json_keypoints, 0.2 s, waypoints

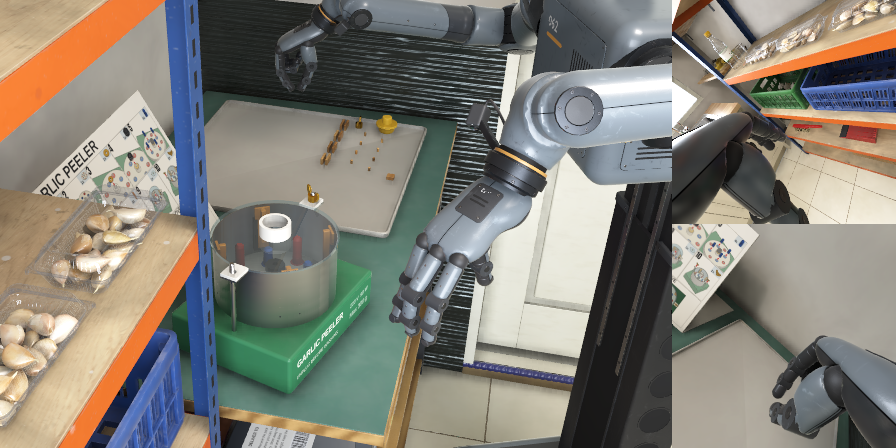R 461 -525 205, 0 1 -100, 96 -28 0, 0, tips 17 33 122, 24 53 122, 6 44 73, -13 40 65. L 427 431 384, -1 -1 -100, -87 -50 1, 96, tips 17 13 122, 29 -106 123, 6 -107 125, -18 -107 121. Base. Camera 690 1153 958, -16 -83 -54, -98 17 3
{"right": {"points": [461.2, -525.9, 324.8, 451.6, -522.2, 204.9, 470.8, -527.7, 204.8], "thumb": [17.4, 32.9, 122.4], "index": [24.0, 52.6, 122.3], "middle": [5.6, 43.9, 73.4], "ring": [-13.1, 40.2, 65.3]}, "left": {"points": [428.1, 431.4, 504.1, 377.2, 401.8, 384.5, 477.7, 459.6, 383.7], "thumb": [16.9, 12.6, 122.0], "index": [29.1, -106.0, 123.5], "middle": [5.6, -106.9, 124.6], "ring": [-18.0, -107.0, 121.0]}, "base": [0.0, 0.0, 0.000]}

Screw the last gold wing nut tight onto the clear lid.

{"right": {"points": [436.1, -576.4, 306.2, 426.9, -572.9, 186.2, 445.4, -580.4, 186.2], "thumb": [17.8, 41.0, 120.2], "index": [24.2, 49.0, 120.7], "middle": [5.6, 43.9, 71.7], "ring": [-13.1, 40.1, 63.6]}, "left": {"points": [428.0, 431.4, 504.2, 376.9, 401.9, 384.6, 477.6, 459.6, 383.7]}, "base": [-0.1, 0.0, 0.000]}
